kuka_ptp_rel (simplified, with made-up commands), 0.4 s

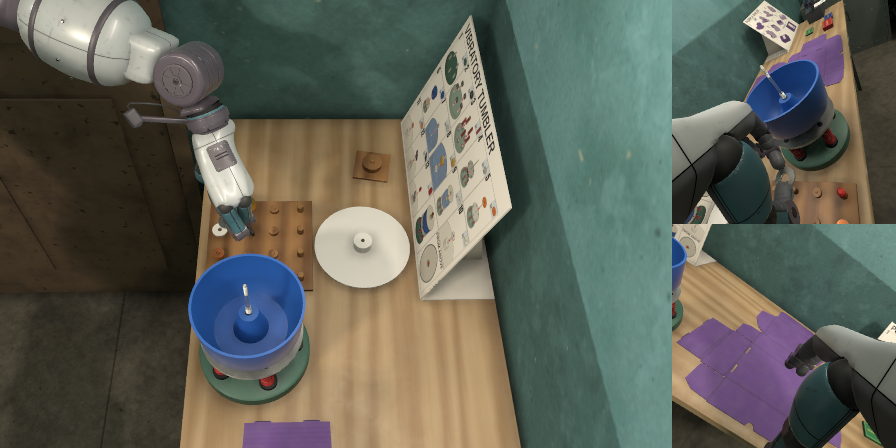R joints 54 42 -37 137 30 -105 55, 563 -148 207, 0 -1 -100, 100 0 0, 119, tips 21 -14 152, 30 130 154, 6 130 154. L joints 87 72 -77 99 109 -52 -48, 668 378 156, 3 -3 -100, -46 89 -4, 9, tips 24 -36 133, 27 -76 135, 9 -55 82. Torso joints 495. Base. Camera 756 -258 1098, 7 55 -83, 100 -8 3

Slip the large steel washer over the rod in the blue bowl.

R: PTP_REL {A1 -0.19, A2 0.01, A3 -0.13, A4 -0.11, A5 -0.12, A6 0.16, A7 0.01}
L: PTP_REL {A1 5.53, A2 -4.52, A3 -0.09, A4 3.91, A5 -5.31, A6 -2.03, A7 12.18}
L: GRIP(0.0)
SET_torso({t1 1.1})
